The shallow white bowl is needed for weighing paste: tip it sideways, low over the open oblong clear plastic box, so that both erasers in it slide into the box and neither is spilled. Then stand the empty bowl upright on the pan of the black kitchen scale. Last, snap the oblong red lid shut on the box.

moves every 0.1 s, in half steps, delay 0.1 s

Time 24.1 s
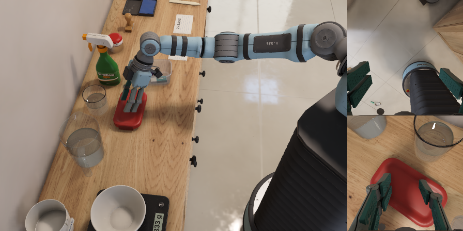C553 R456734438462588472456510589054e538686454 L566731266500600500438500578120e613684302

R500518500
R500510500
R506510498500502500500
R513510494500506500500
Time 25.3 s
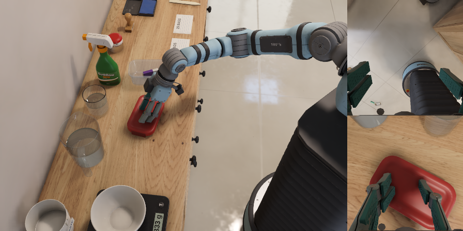C553 R472737429455587482477509597052e550694467 L567730266500600500438500578120e613684302

R511506494
hold
R502506499
hold
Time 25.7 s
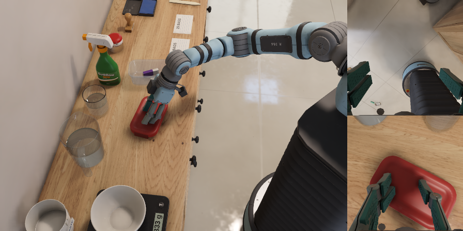C553 R474737428455588482479509597052e551694468 L566730266500600500438500578120e613684302

R502504499
R500494500
R501480502502498499509
R501458502504488499500
R503444501505474496527
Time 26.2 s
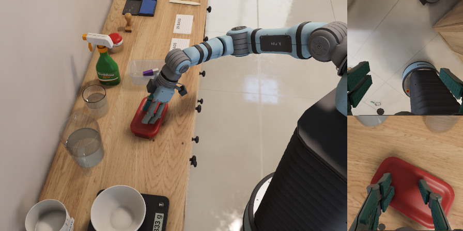C553 R474735428456588482479509597053e550692469 L566731266500600500438500578120e613684302

R503454503509458495500
R504470505513446494520
R504482505514442493500
R504488505514440493516
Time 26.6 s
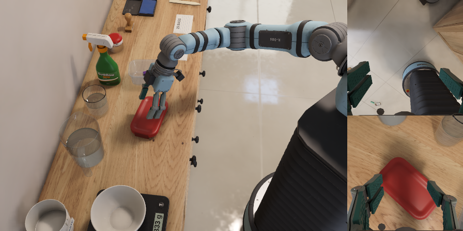C553 R475726429465591477452504588089e547687469 L566730266500600500438500578120e613684302

R504490505514440493500
R504492505514442493513
R504492505513444494500
R506492504513448494500
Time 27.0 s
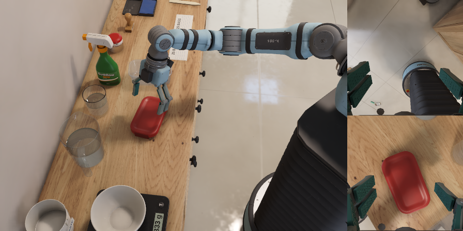C553 R475723430481595474418500557112e541686460 L566730266500600500438500578120e613684302

R503494503511462496500
R503496501508476497500
R502498499506490498500
R500500500
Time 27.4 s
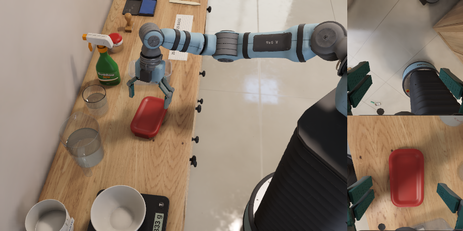C553 R476722431493597476404501530114e537684453 L566731266500600500438500578120e613684302

R501500502501500502500
hold
hold
R497510499
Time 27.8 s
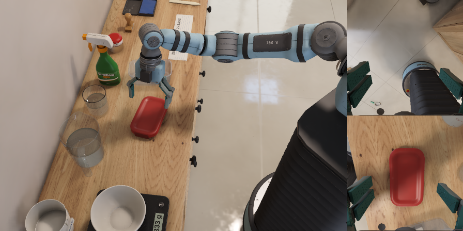C553 R476722431493597477404500528114e537684453 L566730266500600500438500578120e613684302

R497522499
R495540498
R493556498
R494560496
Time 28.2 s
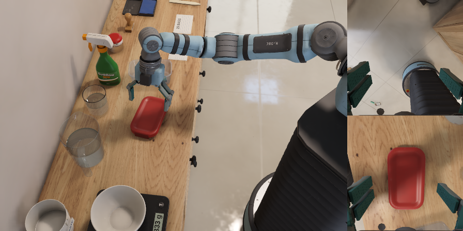C553 R475727431493597476404500528114e537686452 L566730266500600500438500578120e613684302

R494556496
R496546495
R498534494
R498522494503498501500
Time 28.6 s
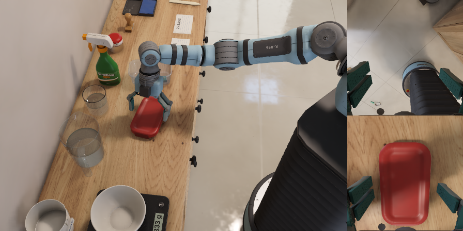C553 R474739430493597476404501528114e538689448 L566730266500600500438500578120e613684302

R499514496
R500506500500500500500
hold
hold
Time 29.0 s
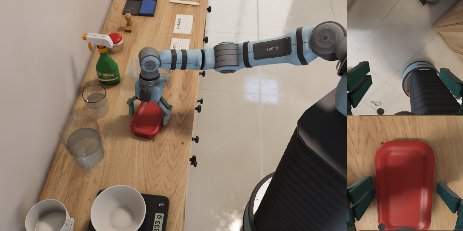C553 R474743429494597477404500528114e538690447 L566731266500600500438500578120e613684302

R500500500500500500460
R500500500500500500460
R499500498500500500460
R500498500501500502460
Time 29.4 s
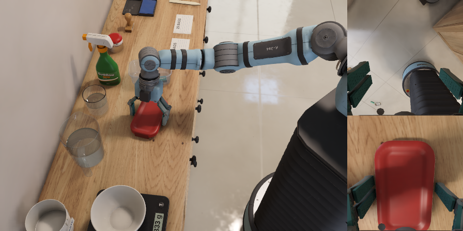C553 R474743429494597477404500528101e537690447 L566730266500600500438500578120e613684302

R502498499501500502490
R502500499500500500490
R500500500499500498490
hold
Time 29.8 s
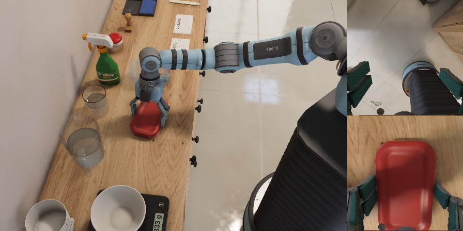C553 R474743429493597477404500528097e538690447 L566730266500600500438500578120e613684302

hold
hold
hold
hold
R500486500
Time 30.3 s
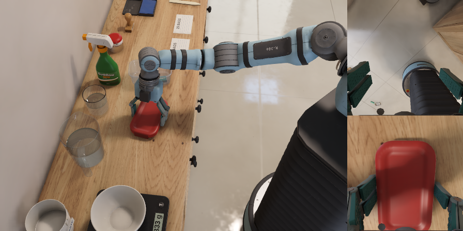C553 R474743429494597477404500528097e537690446 L566730266500600500438500578120e613684302

R500470500
R502444499
R501424504500502500500
R500420519502516499500
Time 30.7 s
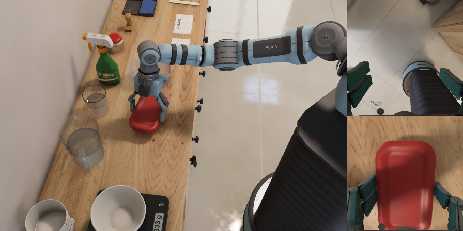C553 R474734429493597477404499528097e537688448 L566731266500600500438500578120e613684302

R498430539503530497500
R495454554503542497500
R495478565506552498500
R495494572508556499500
